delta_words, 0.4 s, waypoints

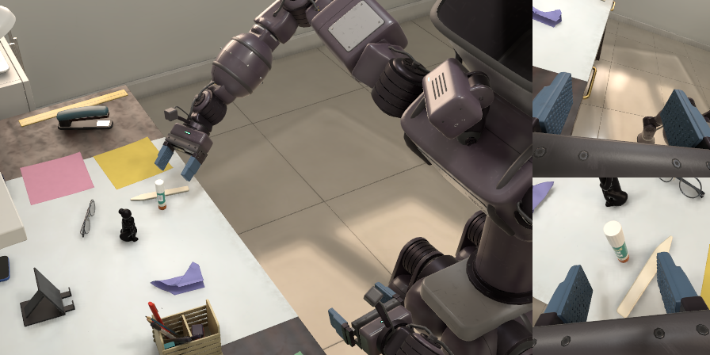R -227 1121 1384, -46 50 -73, -84 2 54, 69. L 164 1063 906, -48 22 85, 86 -11 51, 94. Camera 1198, 0 64 77, 100 1 0

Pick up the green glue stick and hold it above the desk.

R left 10 down 17 near 17 tipaway 0 close 16 L right 0
